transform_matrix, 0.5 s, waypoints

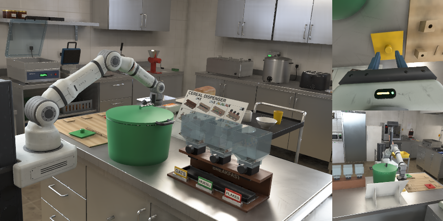R 738 -85 74, 1 0 -100, 13 99 0, 42. Base. Camera -747 -1238 641, 78 57 -25, 60 -80 5
matrix: -0.991 0.130 0.007 0.738 0.130 0.991 -0.005 -0.085 -0.007 -0.004 -1.000 0.074; gripper: 0.042
base: 0.000 0.000 0.000

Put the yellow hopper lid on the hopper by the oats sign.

matrix: -0.990 0.138 0.009 0.739 0.138 0.990 -0.002 -0.084 -0.009 -0.001 -1.000 0.027
